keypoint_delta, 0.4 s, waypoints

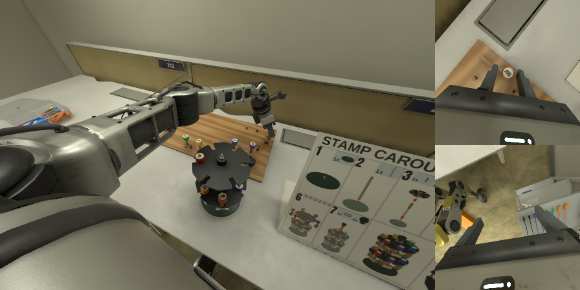R 496 199 -365, 0 100 0, 85 0 -52, 110. L 235 406 500, 48 88 1, 3 0 -100, 40. Base. Head 31 45. Camera 481, 0 70 71, 100 0 0

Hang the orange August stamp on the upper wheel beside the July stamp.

R500501500 L501500501497500538499500458 E499500
